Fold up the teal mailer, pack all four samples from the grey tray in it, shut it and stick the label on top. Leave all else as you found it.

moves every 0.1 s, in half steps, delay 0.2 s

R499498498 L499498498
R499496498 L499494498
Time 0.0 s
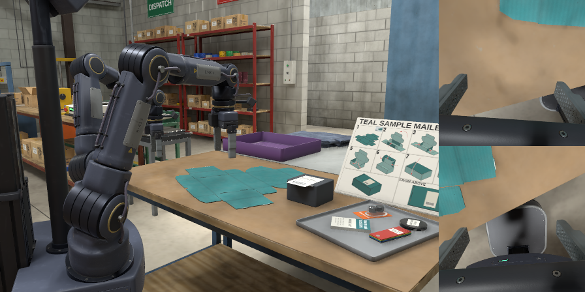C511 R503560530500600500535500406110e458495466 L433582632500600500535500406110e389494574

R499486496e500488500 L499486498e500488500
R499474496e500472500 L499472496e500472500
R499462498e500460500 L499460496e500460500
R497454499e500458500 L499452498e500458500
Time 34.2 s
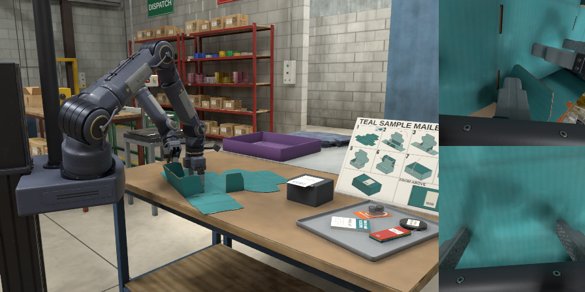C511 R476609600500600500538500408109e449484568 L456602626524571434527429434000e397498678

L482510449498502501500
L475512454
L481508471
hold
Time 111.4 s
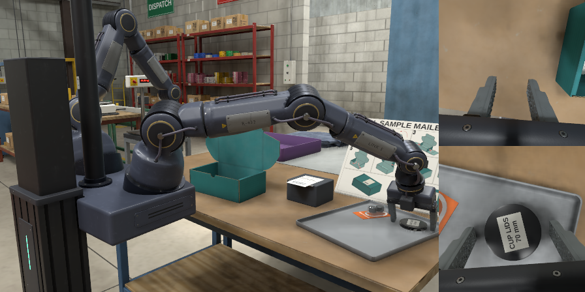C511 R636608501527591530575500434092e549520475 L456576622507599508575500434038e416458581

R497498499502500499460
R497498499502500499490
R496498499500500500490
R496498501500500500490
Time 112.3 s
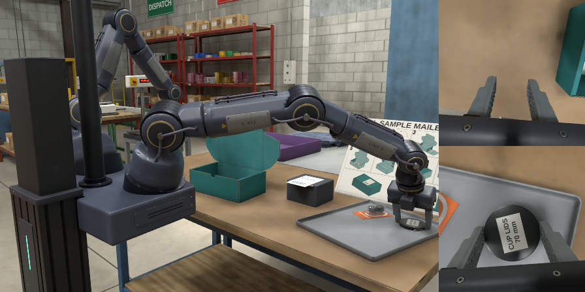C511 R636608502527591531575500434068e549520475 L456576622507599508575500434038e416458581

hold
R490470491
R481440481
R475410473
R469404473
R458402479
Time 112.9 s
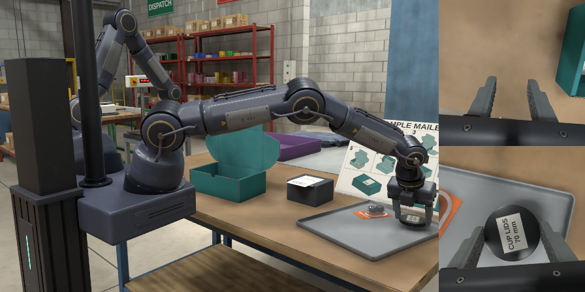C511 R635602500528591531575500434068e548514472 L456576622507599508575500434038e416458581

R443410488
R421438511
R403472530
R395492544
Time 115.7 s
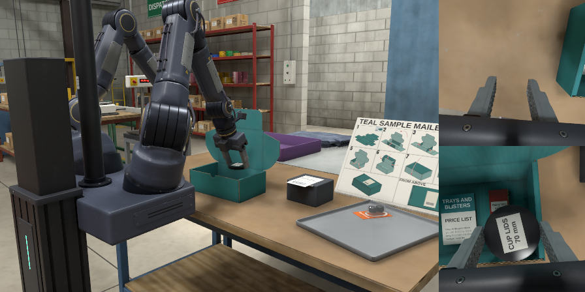C511 R512581579527591531575500434068e468462529 L456576622507599508575500434038e416458581

R438500583
R460500550
hold
hold
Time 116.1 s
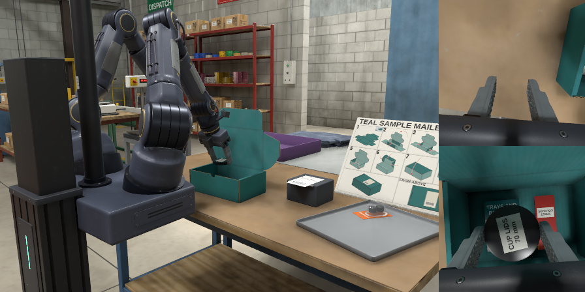C511 R498581597527591531575500434068e455468536 L456576622507599508575500434038e416458581

hold
hold
R499498498
R501514497
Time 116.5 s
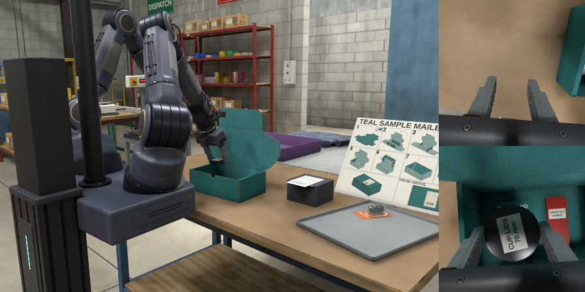C511 R498581598527591531575500434068e455468536 L456576622507599508575500434038e416458581

R503542497498502501500
R503564497
R502568499
R499566498
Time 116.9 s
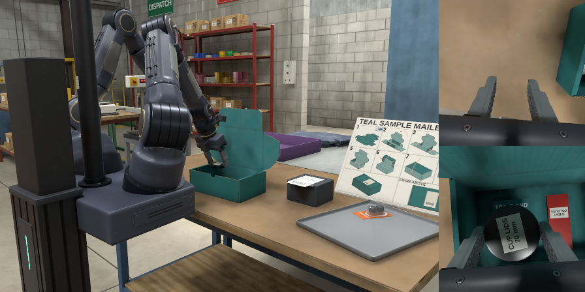C511 R498587598527592530575499434068e456470539 L456576622507599508575500434038e416458581

R499560496
R499550496
R499538498
R499522498502500499514
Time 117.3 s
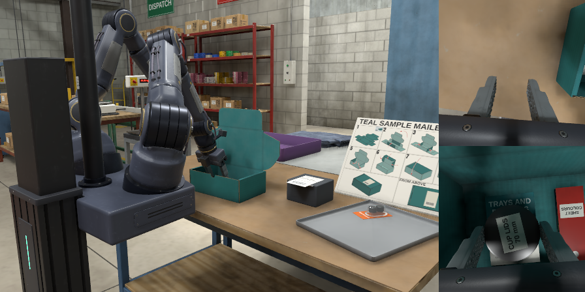C511 R498602597527592530575499434068e459480549 L456576622507599508575500434038e416458581

R499510498
hold
R499498498
hold
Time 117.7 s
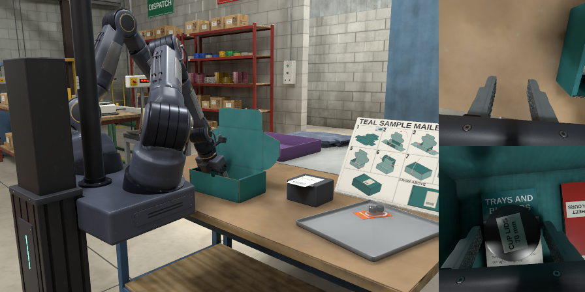C511 R498606598527591530575500434082e459483551 L456576622507599508575500434038e416458581

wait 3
R501454497
R501408497
R501386497
R507394489498502501497
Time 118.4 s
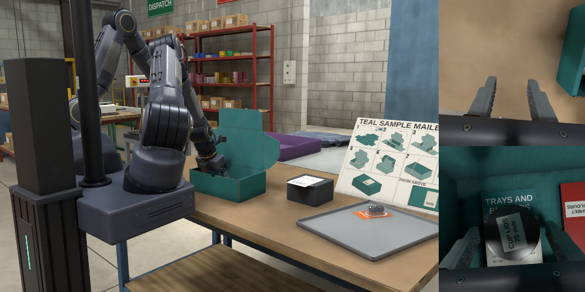C511 R498599598527591530575500434082e458476545 L456576622507599507575500434038e416458581

R528424467499506503500
R553454441499510503500
R569482425497512503500
R573496419498514505500
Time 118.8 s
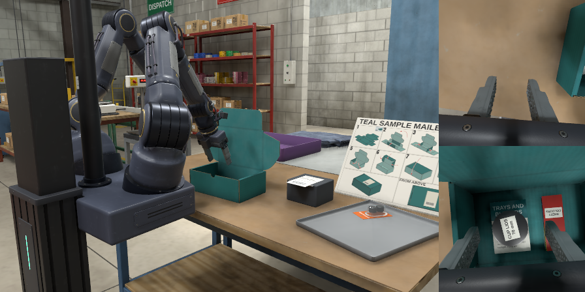C511 R501581595527592530574500432082e458467536 L455576622507599507575500434038e416458581

R576502416498516505496
R575502418497514503493
R578502419497514503500
R578500421497516503500
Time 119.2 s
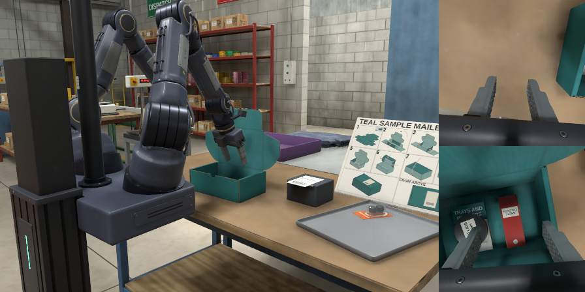C511 R516579579527593526567501425075e471461528 L456576622507599507575500434038e416458581

R581500424497516503500
R583500428498514505495
R586502431498514505500
R585502436497514503500
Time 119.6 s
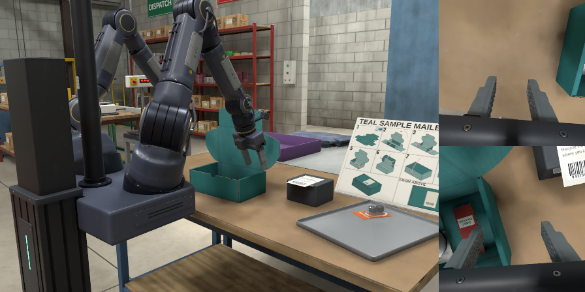C511 R536580561527594520557501418067e489459519 L456576622507599508575500434038e416458581

R589500439497514503500e553514481
R592500442497514503496
R595500445497516503500
R595500450499516503497
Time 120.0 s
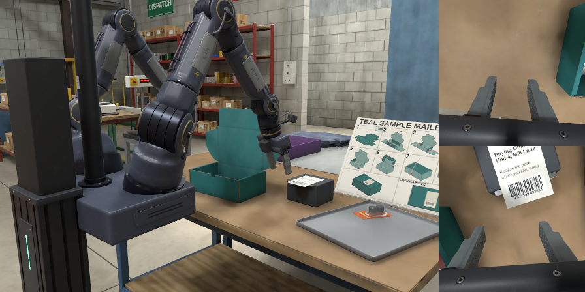C511 R552580549525595516549502413067e498461515 L456576622507599508575500434038e416458581

R598500453499514503500
R597500457497514503500
R599500461498514505500
R601500462499514504495
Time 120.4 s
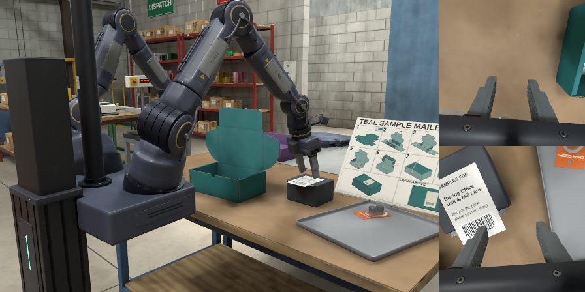C511 R573581539524596512539501408060e510466512 L456576622507599508575500434038e416458581

R602500464499514503500
R602500466497514503500
R601500466497514503500
R596500466497514503500
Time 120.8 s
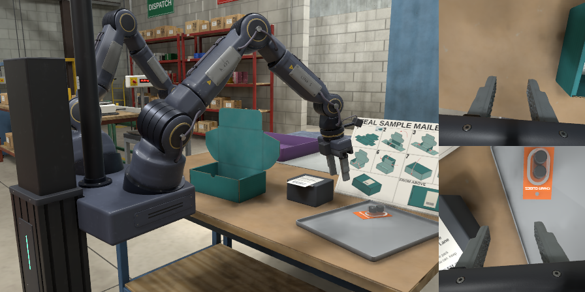C511 R598581530521597507528501404055e525479511 L456576622507599508575500434038e416458581

R558500479
R519498493499504498497
hold
R496496501501500497500
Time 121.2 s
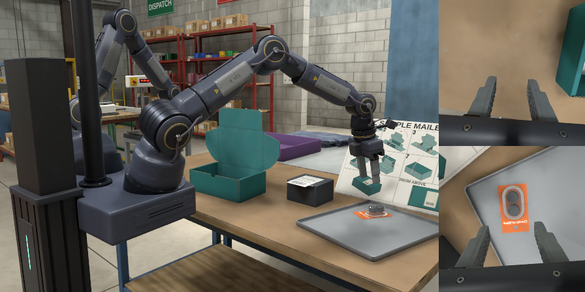C511 R614582525519598504521500402055e533489511 L456576622507599508575500434038e416458581

hold
hold
hold
hold
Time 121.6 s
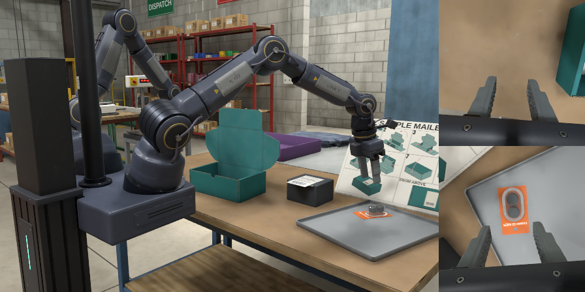C511 R614582525520598504521500402052e533489511 L456576622507599508575500434038e416458581

hold
hold
R498496501
hold
R496496501
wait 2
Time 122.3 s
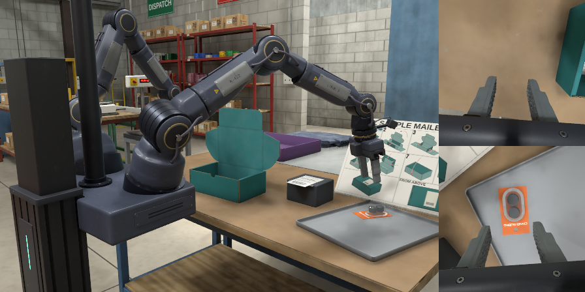C511 R614581525520598504521500402052e533488511 L456576622507599508575500434038e416458581

R506530498
R512562498
R515580499500498500500
R515574499
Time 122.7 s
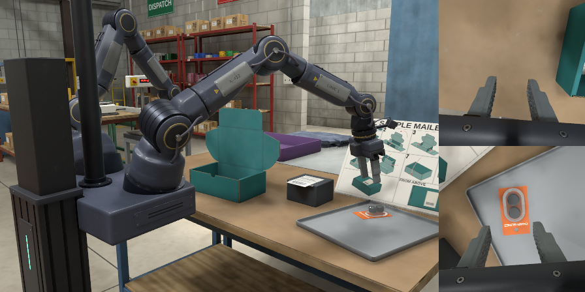C511 R615586525520598504521500402052e535493511 L456576622507599508575500434038e416458581

R513566500
R511556500
R509544501
R507534502
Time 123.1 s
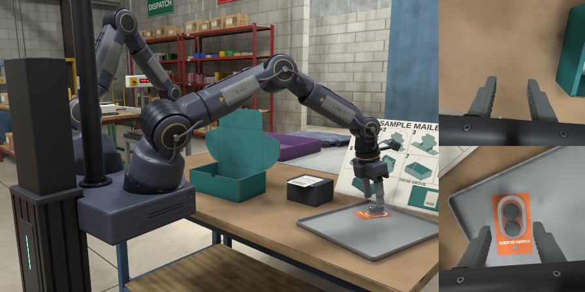C511 R618601525520598504522500402052e540504512 L456576622507599508575500434038e416458581

R503516501
R497504499
hold
R497496499500500500460
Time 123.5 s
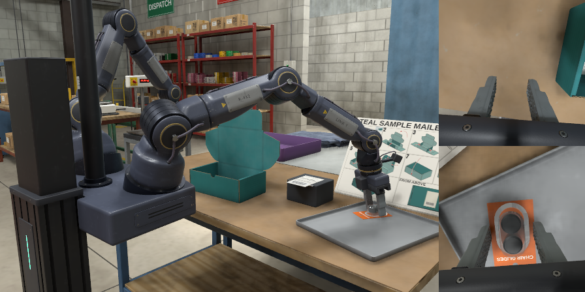C511 R620608526520598504521500402052e542509512 L456576622507599508575500434038e416458581

R498496501500500500460
R498498501500500500460
hold
R497498499500500500460
R497496499500500500467
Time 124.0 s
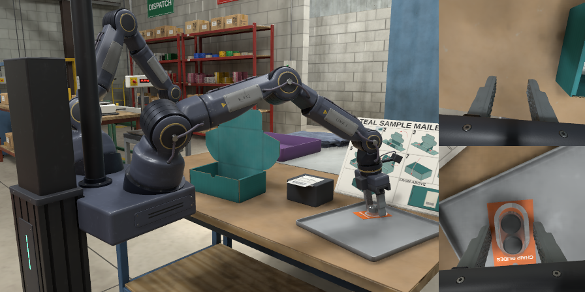C511 R620608526520598504521500402047e542509512 L456576622507599508575500434038e416458581

hold
hold
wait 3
R491468499
R482434498e479446505
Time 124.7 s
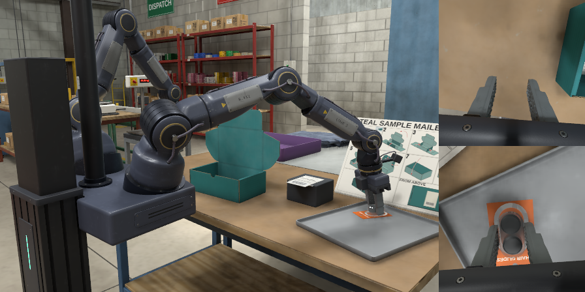C511 R620607526520598504521500402031e542509512 L456576622507599508575500434038e416458581

R475404496e470426504
R468398494
R454400502500496500500
R432418511500492500500
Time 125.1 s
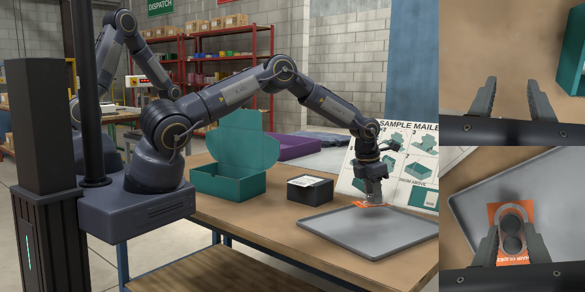C511 R617596525520598505522500402031e538499512 L456576622507599508575500434038e416458581

R411452523498488501500
R396480530498484501500
R390498537500482500500
R391500539500482500500
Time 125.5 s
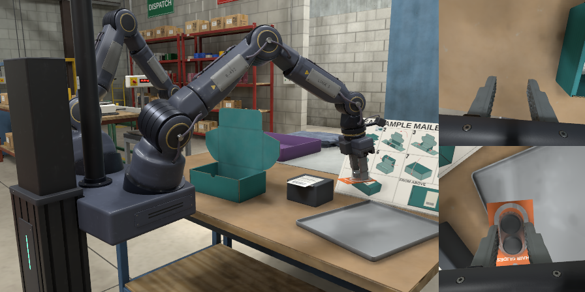C511 R601579528520598506528500404031e523477511 L456576622507599508575500434038e416458581

R391502541501482502500
R391502545501482502500
R395502550498482501500
R397500556498482501500
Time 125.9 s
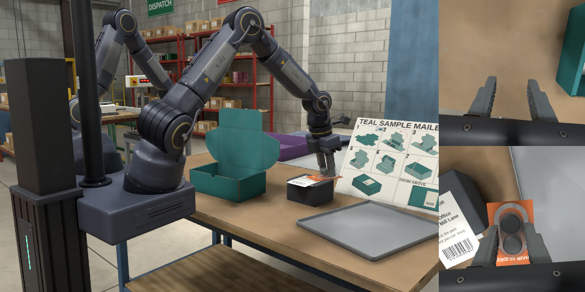C511 R581579535520598508539500408031e515469511 L456576622507599508575500434038e416458581

R398500559500482500500
R403500562501482502500e451486528
R409502566501482502500
R409502573500482500500
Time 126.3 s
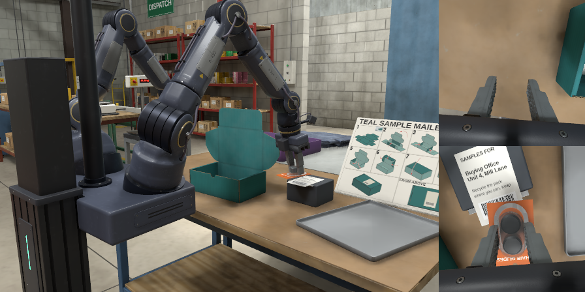C511 R559580547518598510551499414031e504463514 L456576622507599508575500434038e416458581

R414500575500482500500
R415502579500482500500
R419502582500482500500
R421500581501482502500
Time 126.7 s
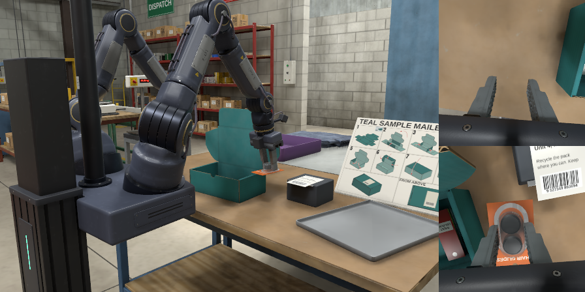C511 R540581561517598512562499421031e493462522 L456576622507599508575500434038e416458581

R421500583503482501500
R426500579502484499500
R452500551500490500500
hold
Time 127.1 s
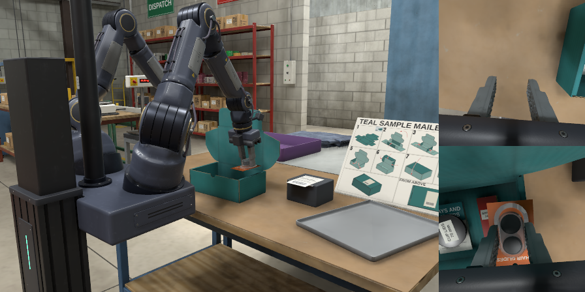C511 R523581579515598515572500430031e483464529 L456576622507599508575500434038e416458581

hold
hold
hold
hold
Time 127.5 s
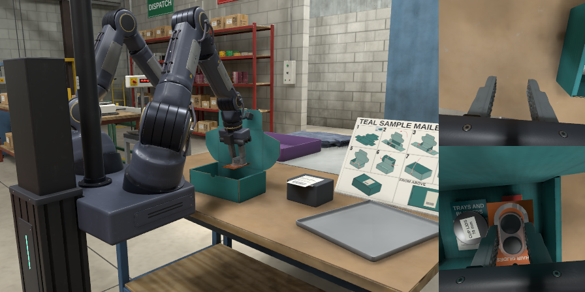C511 R517581585514598515575500433031e480465533 L456576622507599508575500434038e416458581

hold
R501500496
hold
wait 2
R497536499
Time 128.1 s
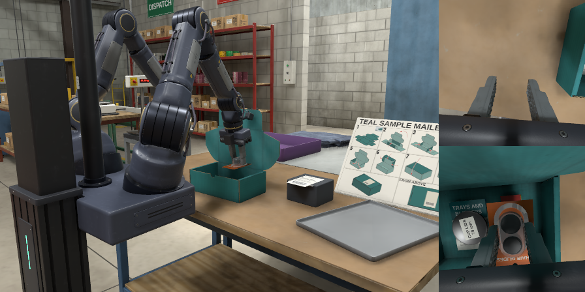C511 R517581585514598515575500433031e480465532 L456576622507599508575500434038e416458581

R497572499502498499500
R499590498
R499586498
R499566498
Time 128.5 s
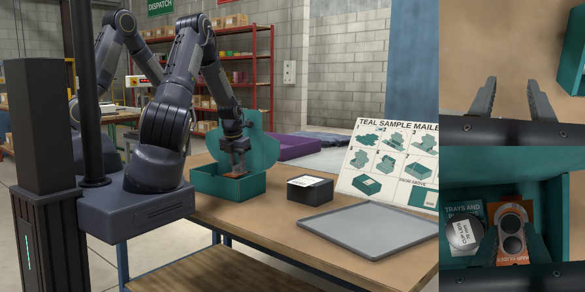C511 R517591585514598516575500434031e482469537 L456576622507599508575500434038e416458581

R499542498500500500512
R499520498
hold
hold
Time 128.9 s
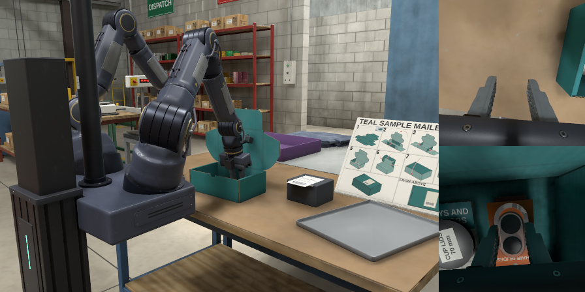C511 R517604585514598515575500434031e486478544 L456576622507599508575500434038e416458581

hold
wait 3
R499454498 L503492497494486500500
R499408498 L509484497487472500500
R501386496501504502500 L511480496485466501500
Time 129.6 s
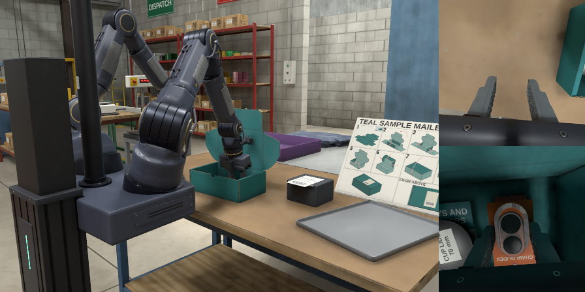C511 R517604585514598515575500434043e486477543 L456576622507599507576499434038e416458581

R503398490499510504500e475446447 L510480499487466500500
R507418485499518509500e487460456 L512480498485466499500
R508444476499528515500e503476465 L510482499485466499500
R513462472498534518500 L512482498485466499500
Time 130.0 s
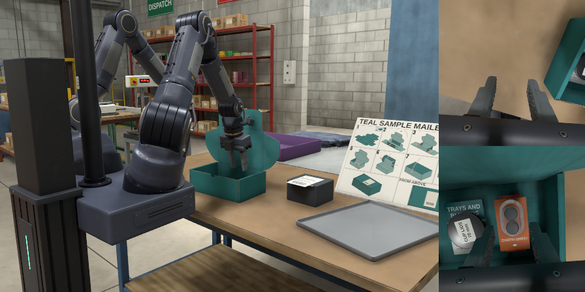C511 R517584585513598515573501432043e481466534 L458573622506600500588494453038e417458582

R513472472498534518500 L512480498485466501500
R512478474500532517500 L512480498485466501500
R512480474500532517500 L511480496487466500500
R514480474497534516500 L511480496487466498500
